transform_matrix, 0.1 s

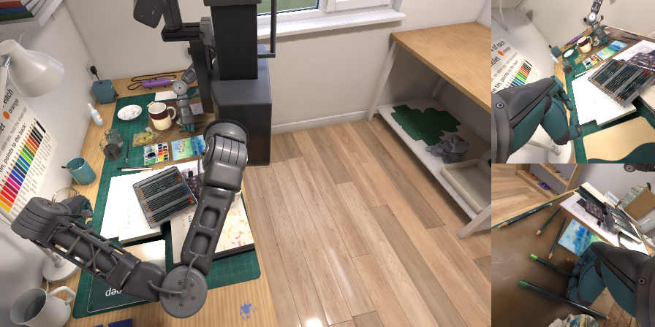R 286 -340 750, 2 -9 -100, -21 97 -9, 0, tips 17 36 106, 18 58 108, 6 43 74, -10 40 66. L 451 331 986, -2 0 -100, -34 94 1, 5, tips 18 -32 106, 18 -62 108, 6 -43 74, -10 -40 66. Base. Camera -42 733 1678, 4 -67 -75, -100 -1 -5
right matrix: -0.979 -0.205 0.016 0.286 -0.206 0.974 -0.091 -0.340 0.003 -0.092 -0.996 0.750; gripper: 0.000; thumb: 0.017 0.036 0.106; index: 0.018 0.058 0.108; middle: 0.006 0.043 0.074; ring: -0.010 0.040 0.066
left matrix: -0.939 -0.344 -0.017 0.451 -0.344 0.939 -0.001 0.331 0.017 0.005 -1.000 0.986; gripper: 0.005; thumb: 0.018 -0.032 0.106; index: 0.018 -0.062 0.108; middle: 0.006 -0.043 0.074; ring: -0.010 -0.040 0.066
base: 0.000 0.000 0.000

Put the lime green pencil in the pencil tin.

right matrix: -0.979 -0.205 0.016 0.285 -0.206 0.974 -0.093 -0.340 0.003 -0.094 -0.996 0.749; thumb: 0.017 0.037 0.106; index: 0.018 0.053 0.108; middle: 0.006 0.044 0.074; ring: -0.010 0.040 0.067
left matrix: -0.939 -0.344 -0.018 0.451 -0.344 0.939 -0.001 0.330 0.017 0.005 -1.000 0.986; thumb: 0.018 -0.031 0.106
